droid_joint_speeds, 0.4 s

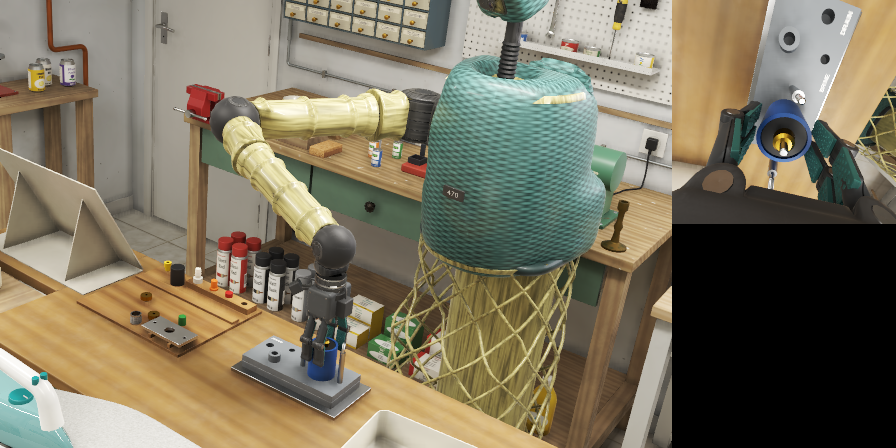R joints 93 22 76 101 -89 -77 -20, 697 62 104, -1 0 -100, -99 -14 1, 67. Torso joints 701. Camera 1878 1053 1042, -70 -59 -39, -67 74 9

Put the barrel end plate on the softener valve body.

[0.06, 0.01, 0.01, 0.02, 0.06, -0.02, 0.00, 0.41, 0.001]
